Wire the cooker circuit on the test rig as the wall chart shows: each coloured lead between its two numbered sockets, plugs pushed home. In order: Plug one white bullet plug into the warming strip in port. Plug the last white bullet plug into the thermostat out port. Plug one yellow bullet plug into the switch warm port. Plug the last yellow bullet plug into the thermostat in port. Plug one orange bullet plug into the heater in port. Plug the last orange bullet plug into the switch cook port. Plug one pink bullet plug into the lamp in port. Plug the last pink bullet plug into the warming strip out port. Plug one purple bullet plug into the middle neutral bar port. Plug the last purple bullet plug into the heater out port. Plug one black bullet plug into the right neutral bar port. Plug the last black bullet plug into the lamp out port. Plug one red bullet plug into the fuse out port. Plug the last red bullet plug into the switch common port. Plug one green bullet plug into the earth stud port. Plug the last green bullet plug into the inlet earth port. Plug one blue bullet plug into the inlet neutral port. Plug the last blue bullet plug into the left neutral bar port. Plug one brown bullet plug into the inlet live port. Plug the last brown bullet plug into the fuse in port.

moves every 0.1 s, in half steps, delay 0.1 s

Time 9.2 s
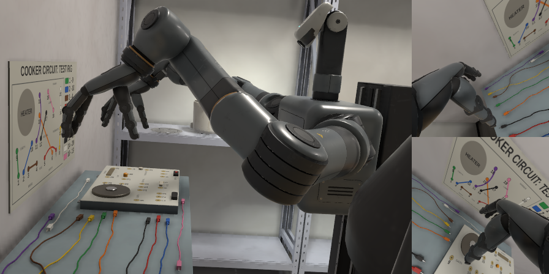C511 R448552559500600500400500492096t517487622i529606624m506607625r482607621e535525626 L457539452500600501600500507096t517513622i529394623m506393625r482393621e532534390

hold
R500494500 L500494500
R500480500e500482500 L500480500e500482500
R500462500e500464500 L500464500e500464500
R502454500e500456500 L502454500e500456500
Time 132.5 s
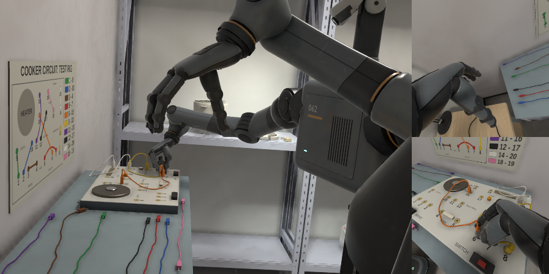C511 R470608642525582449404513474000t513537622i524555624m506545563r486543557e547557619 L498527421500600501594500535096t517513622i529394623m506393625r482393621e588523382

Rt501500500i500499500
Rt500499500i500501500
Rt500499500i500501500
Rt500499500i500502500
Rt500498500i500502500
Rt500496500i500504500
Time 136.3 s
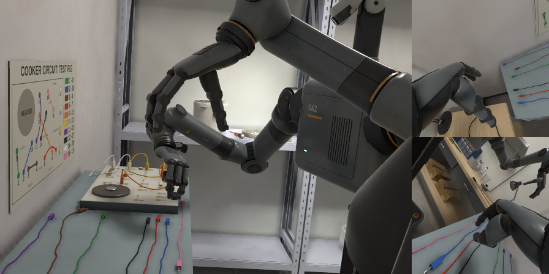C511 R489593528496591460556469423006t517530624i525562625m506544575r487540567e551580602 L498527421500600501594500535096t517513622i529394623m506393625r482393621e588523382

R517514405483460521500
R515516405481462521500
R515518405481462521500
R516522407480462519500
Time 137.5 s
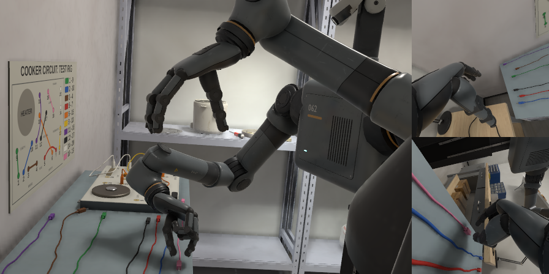C511 R498610479505571430597479485006t517530624i525562625m506544575r487540567e535588573 L498528421500600501594500535096t517513622i529394623m506393625r482393621e588523382

hold
hold
R500510500
R500520502
R500522502502500498500
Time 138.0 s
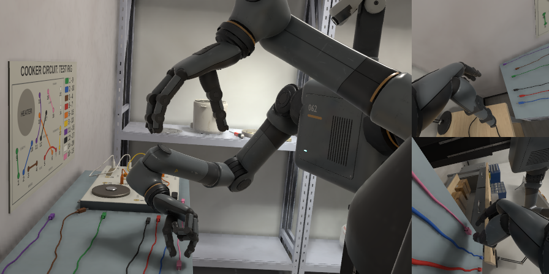C511 R498611480504571430597480485006t517530624i525562625m506544575r487540567e535588573 L498528421500600501594500535096t517513622i529394623m506393625r482393621e588523382

R498518500
R498516500
R500514500
hold
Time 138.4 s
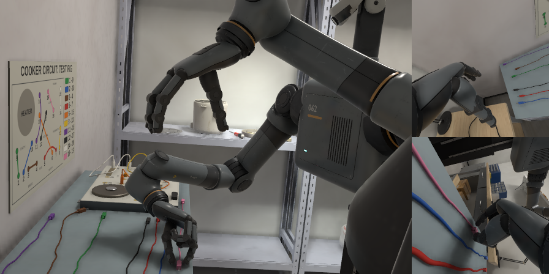C511 R497615480505572431597479485006t517530624i525562625m506544575r487540567e535588573 L498528421500600501594500535096t517513622i529394623m506393625r482393621e588523382

hold
hold
R500504500t501502500i500497500
R500506500t501505500i499495500
hold
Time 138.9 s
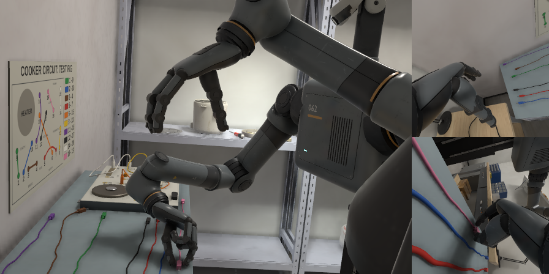C511 R497616480505572431597479485005t516531623i525562625m506544575r487540567e535588573 L498528421500600501594500535096t517513622i529394623m506393625r482393621e588523382

Rt501505500i499494500
Rt501504500i500494499
Rt501504499i500495498
Rt502512496i499487494m500500497r500500498
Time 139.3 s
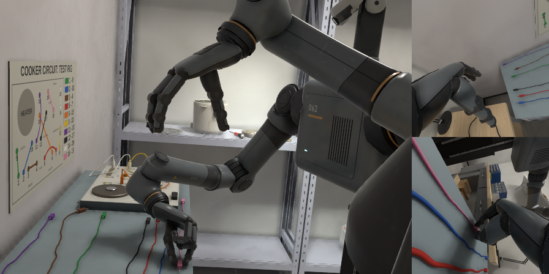C511 R498616480505572430597479485000t516535624i524558626m506544575r487540567e535588573 L498527421500600501594500535096t517513622i529394623m506393625r482393621e588523382

Rt503520492i498478490r500500497
R498502498t503520491i498476488m500500497r500500497
R499486492t504520492i498475488m500500497r500500497
R500466482500500500500m500500497r500500497
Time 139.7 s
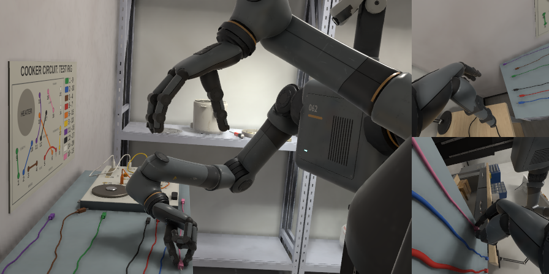C511 R498616480505572431596478485000t514539622i524558625m506544572r487540564e535588573 L498527421500600501594500535096t517513622i529394623m506393625r482393621e588523382

R501448466t506513496i499483493m500500497r500500497
R501438451t507508498i499490496m500500497r500500497
R501430433m500500497r500500497
R499428419i499490496m500500497
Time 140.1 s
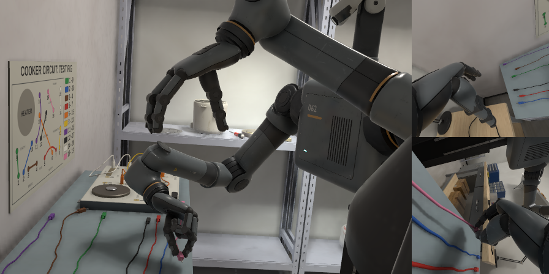C511 R498606473505572431596478485000t514537623i524556625m506544568r487540560e532587569 L498527421500600501594500535096t517513622i529394623m506393625r482393621e588523382

R498430413t504510497m500500497r500501498
R499436415
R500446423t503511497i499489496m500501498r500501499
R501456433t504513496i499486495r500501499
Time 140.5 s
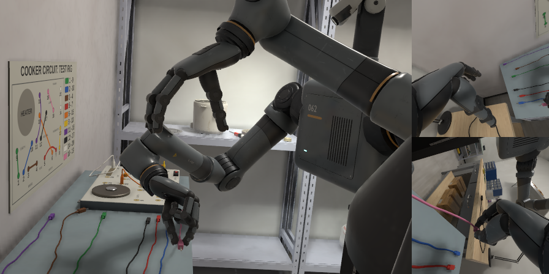C511 R498591455505572431597478485000t516536623i524557625m506544564r487541557e523582555 L498528420500600501594500535096t517513622i529394623m506393625r482393621e588523382

R501466447t503512496i499488495r500501499
R499476460t503510497i499490496r500501499
R499488478
R501496494t504510497
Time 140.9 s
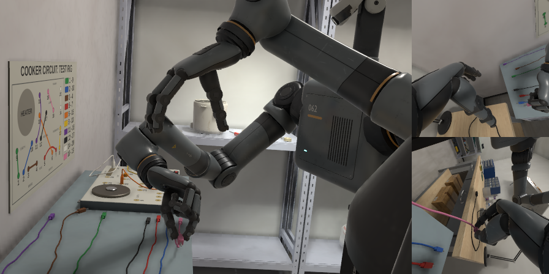C511 R498583443505572431597478485000t515536623i524556625m506545563r486543556e519577546 L498528421500600501594500535096t517513622i529394623m506393625r482393621e588523382

hold
hold
hold
R500488516
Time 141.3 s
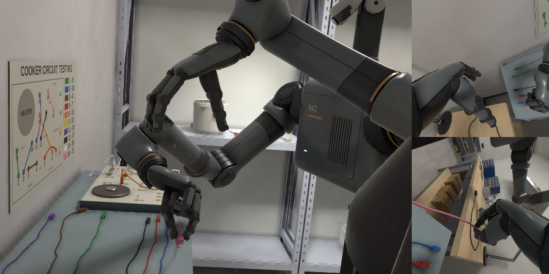C511 R498583442505572431597479485000t516536623i524557625m506545563r486543556e519577545 L498527421500600501594500535096t517513622i529394623m506393625r482393621e588523382

R499478536500502500500
R499486567501508496500
R496496591503516492500t504511496i499489495
R496494605506526485500
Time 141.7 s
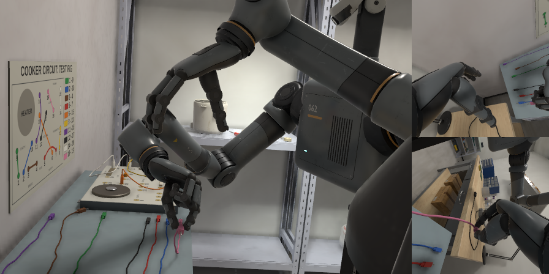C511 R498580450504572431596478482000t516536623i524557625m506545563r486543556e520579551 L498528420500600501594500535096t517513622i529394623m506393625r482393621e588523382

R497488609509534479500t504514496i499486495
R496482607509540475500t504516495i499484494
R496478605507542475500t504518493i498482492e559524575
R496478603506542473500t505520492i499480491
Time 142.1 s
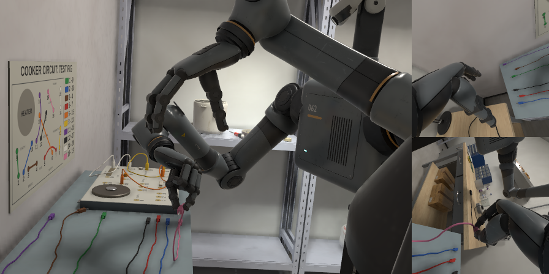C511 R496578473498576435585467458000t516536623i524556625m506545563r486543556e529585570 L498528421500600501594500535096t517513622i529394623m506393625r482393621e588523382

R496478602504542471500t505522491i498478489
R495480598504542473500t506522491
R495480596504542471500
R495482596502544471500
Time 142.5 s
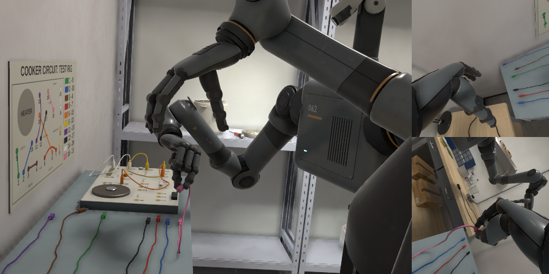C511 R495573495493579439559454434000t514538623i524556625m506545563r486543556e543588584 L498528421500600501594500535096t517513622i529394623m506393625r482393621e588523382

R497486595500544472500
R495488594500544472500
R495490594500544470500e568502523
R492494592498544470500t508521491
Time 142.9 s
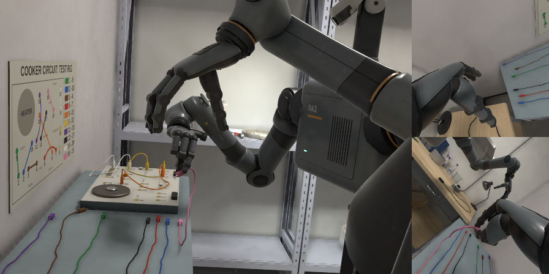C511 R494570516491582443523446419000t514538623i524556625m506545563r486543556e558588594 L498528421500600501594500535096t517513622i529394623m506393625r482393621e588523382

R490498592498544472500
R488500590496544472500
R486500591496544472500
R482502591496544470500
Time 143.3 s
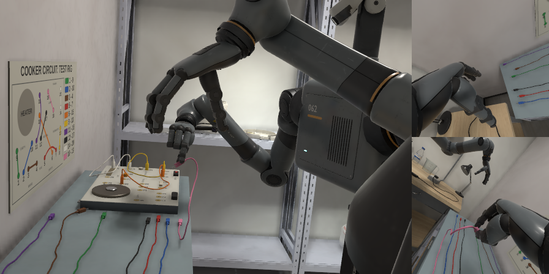C511 R491569536490583445483444419000t514538622i524556625m506545563r486543556e571588598 L498528421500600501594500535096t517513622i529394623m506393625r482393621e588523382

R478504592494544471500
R476506592494544473500t509521492
R474508590494544473500
R470508589494544473500
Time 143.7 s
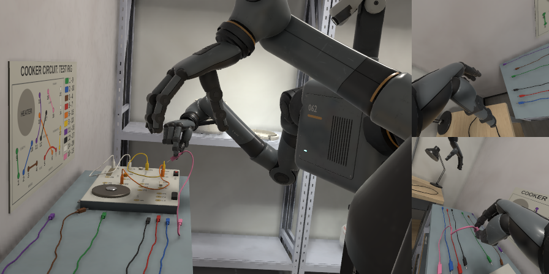C511 R487570556490583445446449433000t514538622i524556625m506545563r486543556e579586600 L498528421500600501594500535096t517513622i529394623m506393625r482393621e588523382

R466508589493544475500t508519493i498480491
R461510588493544475500t508522491i498478489
R460512588493544475500
R458512589491544475500t508522491
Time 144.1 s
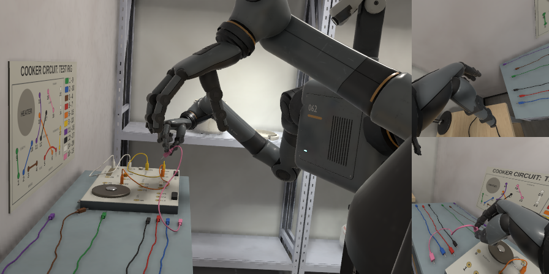C511 R479572576489582444418460458000t515537623i524556625m506545563r486543556e581584603 L498528421500600501594500535096t517513622i529394623m506393625r482393621e588523382

R456512589491544477500
R453514587491544477500
R451516587489544477500
R449518588489544477500
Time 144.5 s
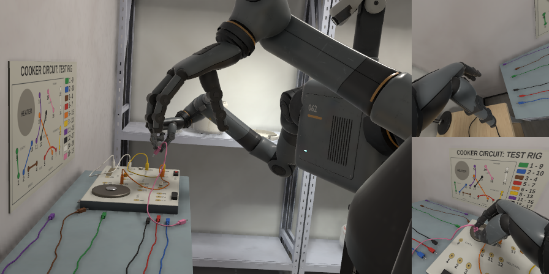C511 R469575595485580442404475490000t515537623i524556625m506545563r486543556e578581607 L498527421500600501594500535096t517513622i529394623m506393625r482393621e588523382

R449518588489544479500
R447520586489544479500
R445522586489544479500
R445526586487542482500
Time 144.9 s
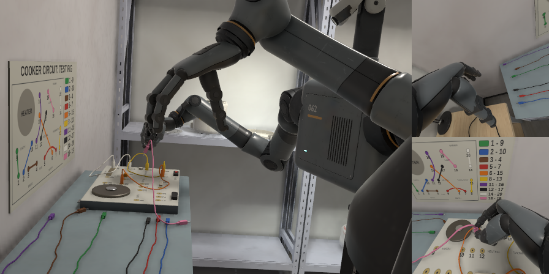C511 R458579614479577440403493524000t515537623i524556625m506545563r486543556e570577610 L498528421500600501594500535096t517513622i529394623m506393625r482393621e588523382

R445532586488542484500
R447540582488542484500
R452548575488540484500
R462558560492532489500
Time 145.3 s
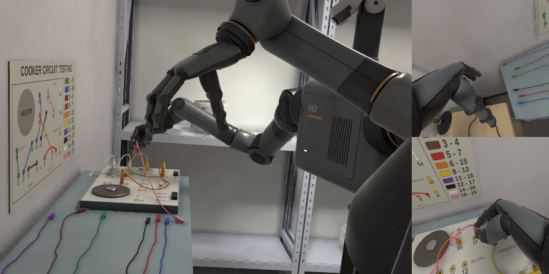C511 R445586632472574439415510552000t515537623i524556625m506545563r486543556e559573612 L498528421500600501594500535096t517513622i529394623m506393625r482393621e588523382

R471564542497520494500
R483560523499510496500
R493546507
R498526498
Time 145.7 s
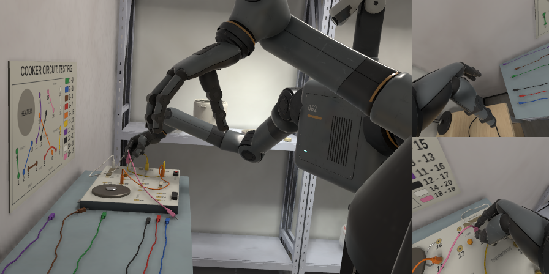C511 R439598642467573440426518564000t515537623i524556625m506545563r486543556e551572611 L498528421500600501594500535096t517513622i529394623m506393625r482393621e588523382

R500510498t508516495i498484493
Rt507509497i499490496
Rt507510497
hold
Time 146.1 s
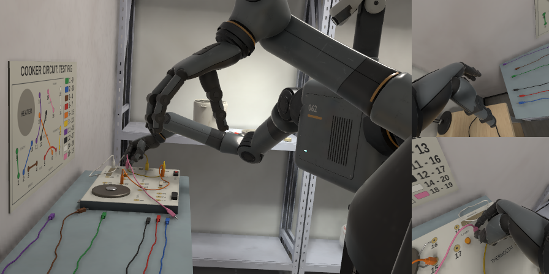C511 R438602642466574441426518565000t517536623i524556625m506545563r486543556e551572610 L498528421500600501594500535096t517513622i529394623m506393625r482393621e588523382

Rt504511497
R500500500
hold
hold
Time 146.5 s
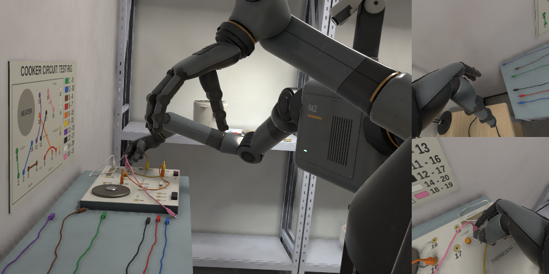C511 R438602642466574441426518565000t519535624i524557625m506545563r486543556e551572610 L498528421500600501594500535096t517513622i529394623m506393625r482393621e588523382

Rt502511496
hold
hold
hold
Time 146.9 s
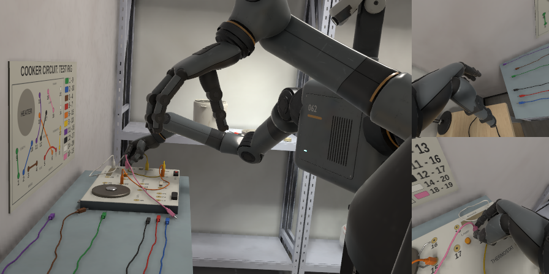C511 R438602642466574441426518565000t518535623i524557625m506545563r486543556e551572610 L498528421500600501594500535096t517513622i529394623m506393625r482393621e588523382

hold
hold
hold
hold
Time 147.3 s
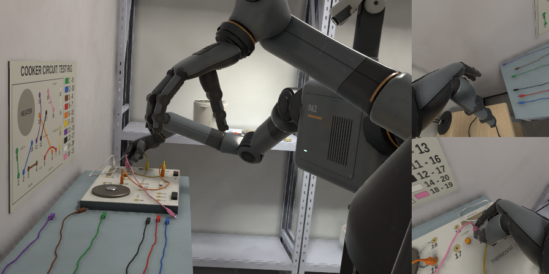C511 R438602642466574441426518565000t518535623i524557625m506545563r486543556e551572610 L498528421500600501594500535096t517513622i529394623m506393625r482393621e588523382

hold
R500502502501500504500t501511497
R500504502499500508500
R503506504499500510500t500510497
R503506504499500508500
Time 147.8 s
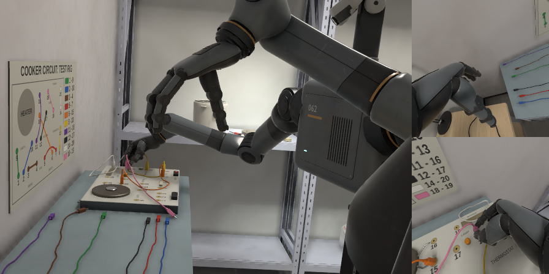C511 R438602643464572441425516564000t517536623i524557625m506545563r486543556e551573609 L498528421500600501594500535096t517513622i529394623m506393625r482393621e588523382

R500508502
R500510500500500502500
R500510500
R500508500
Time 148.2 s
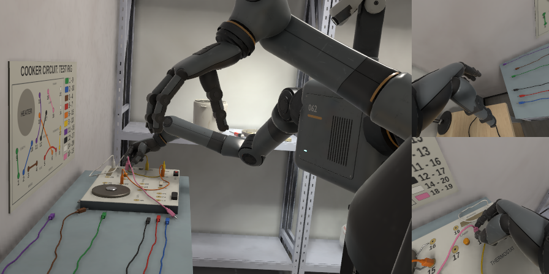C511 R438604643462571441425513564000t515536623i524556625m506545563r486543556e552574609 L498527421500600501594500535096t517513622i529394623m506393625r482393621e588523382

Rt503511497i499488496
R500506498t503513496i499486495
Rt504516495i499484493
Rt504519494i499482492
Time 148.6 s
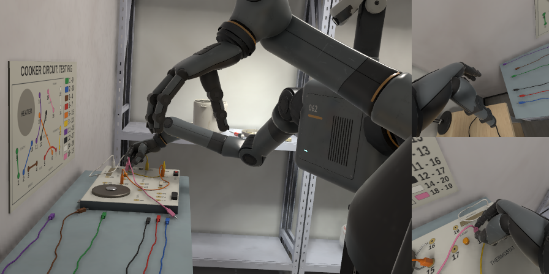C511 R438604643461571441425512564000t515536623i524556625m506545563r486543556e552575608 L498527421500600501594500535096t517513622i529394623m506393625r482393621e588523382

R500506500t504521492i498480490
Rt505523491i498478489
hold
hold
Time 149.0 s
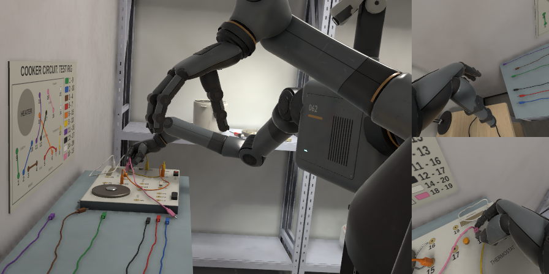C511 R438604643461571441425512565000t513537623i524555624m506545563r486543556e552575608 L498528420500600501594500535096t517513622i529394623m506393625r482393621e588523382

hold
hold
R498498500
R498492500500500498500
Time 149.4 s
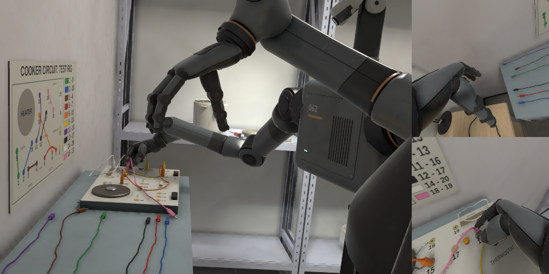C511 R438604643461571441425512564000t512537623i524554624m506545563r486543556e552575608 L498527420500600501594500535096t517513622i529394623m506393625r482393621e588523382

R496490501499500492500t507519493i499481491
R496492499498500484500t507512496i499488495
R496494499498500482500t506509498i499491497
R496494501496500482500
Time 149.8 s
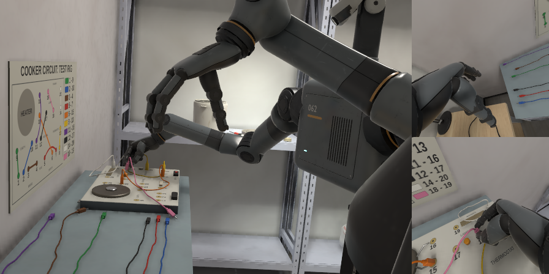C511 R438603643466572440425518564000t512537623i524555624m506545563r486543556e550572609 L498527421500600501594500535096t517513622i529394623m506393625r482393621e588523382

R496496501496500482500i499490496
R496498501498500484500
R498498500499500490500
R500498500499500496500
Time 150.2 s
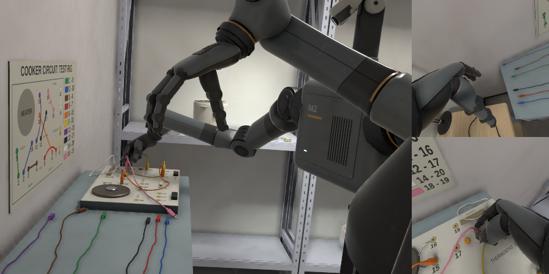C511 R437603643476575438429529564000t513536623i524555625m506545563r486543556e545568611 L498528421500600501594500535096t517513622i529394623m506393625r482393621e588523382

hold
R500500500500500498500
hold
hold
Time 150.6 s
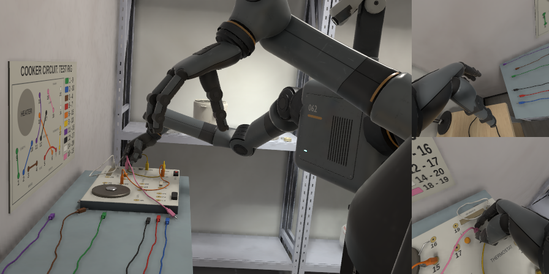C511 R437603643477575438429531564000t513536623i524555625m506545563r486543556e544567611 L498527421500600501594500535096t517513622i529394623m506393625r482393621e588523382

hold
hold
R502500498498500500500
R500502498494500499500
R500506500
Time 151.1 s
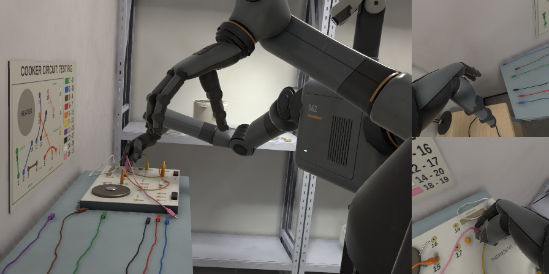C511 R437603643477574437429532563000t513536623i524555625m506545563r486543556e543567611 L498528421500600501594500535096t517513622i529394623m506393625r482393621e588523382

R500508500
R500510500
R500508500
R500504500
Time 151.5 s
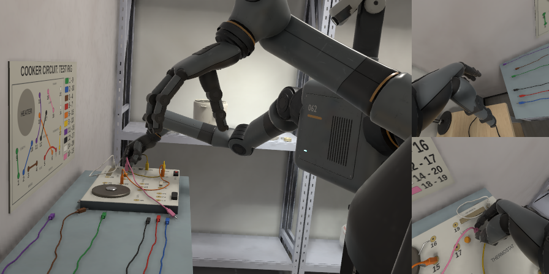C511 R437605643477573436429533563000t513536623i524555625m506545563r486543556e543566610 L498528421500600501594500535096t517513622i529394623m506393625r482393621e588523382

hold
R500502500
hold
hold
hold
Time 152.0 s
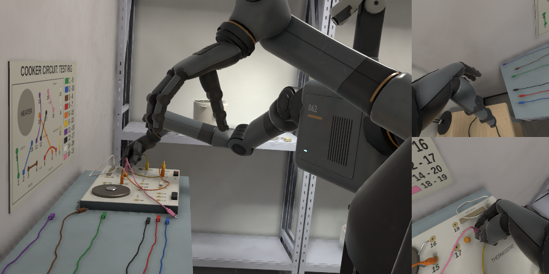C511 R437605643477573436429533563000t513536623i524555625m506545563r486543556e542566610 L498528421500600501594500535096t517513622i529394623m506393625r482393621e588523382

R502504500496500503500t505513496i499488495
R504508501495502507500t505514496i499487495
R502514502t505515495i499486494
R500518500t505518494i499483493
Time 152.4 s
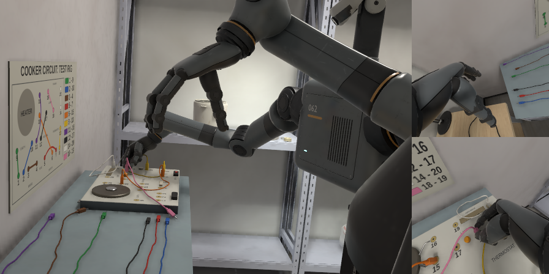C511 R438605643475571435429532562000t514536623i524555625m506545563r486543556e543567610 L498528421500600501594500535096t517513622i529394623m506393625r482393621e588523382

R500518498t505521492i498481491
R498518498t506523491i498478489
R500520498t507526489i498476487
R500522498t507528488i498474486
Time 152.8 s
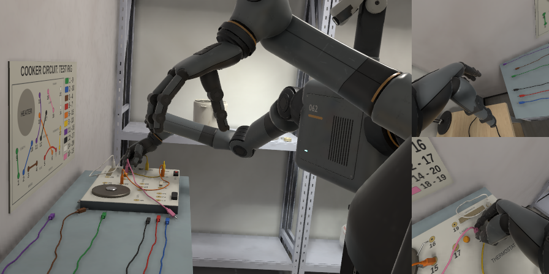C511 R437607643474571435429532563000t513536623i524554624m506545563r486543556e543568610 L498527420499600501594500535096t517513622i529394623m506393625r482393621e588523382

R500526498
R498528498
R500528498
R500530498
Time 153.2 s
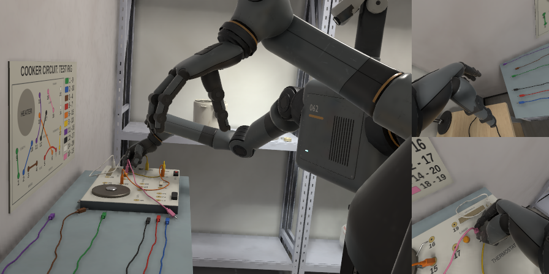C511 R437607643474571435429531563000t510537623i524552624m506545563r486543556e543568609 L499527420499600501594500535096t517513622i529394623m506393625r482393621e588523382

hold
hold
R502524498
R502518498
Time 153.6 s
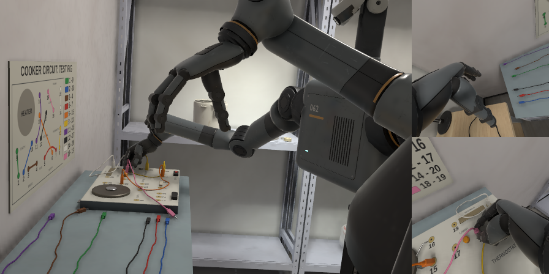C511 R437607643473571435429531563000t510537623i524552624m506545563r486543556e542568609 L499527420499600501594500535096t517513622i529394623m506393625r482393621e588523382

R502512498
R502508500
hold
hold
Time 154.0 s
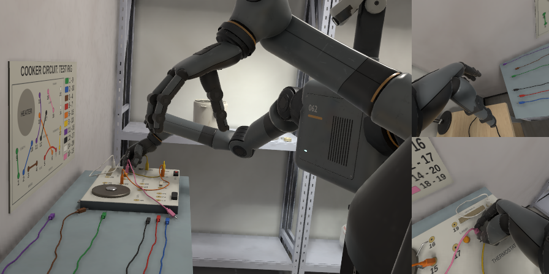C511 R437607643474571434429532563000t509537622i524552624m506545563r486543556e543568610 L498528420500600501594500535096t517513622i529394623m506393625r482393621e588523382

R500502500499498494500
R500498502497498492500
R498500502499500494500
R500504500
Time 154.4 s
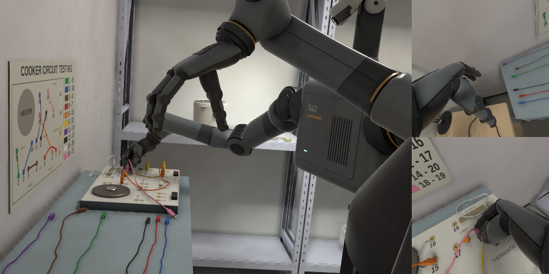C511 R437607643477571434429535562000t509538622i524552624m506545563r486543556e541566610 L498528420500600501594500535096t517513622i529394623m506393625r482393621e588523382

R502508500
R500512502
R498514500
R498514498
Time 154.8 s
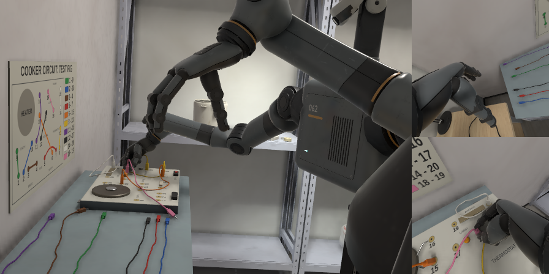C511 R437607643477571434430535562000t508538622i524552624m506545563r486543556e541566610 L498527420500600501594500535096t517513622i529394623m506393625r482393621e588523382

R500516498
R502516498
R504518497
R504518499
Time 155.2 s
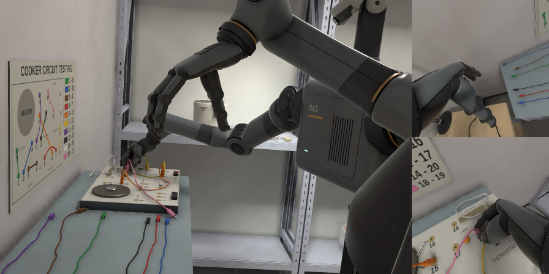C511 R437607643477571434430535562000t508538622i524552624m506545563r486543556e541566610 L498527420500600501594500535096t517513622i529394623m506393625r482393621e588523382

R502520502
R500522502
R498522500
R498524498
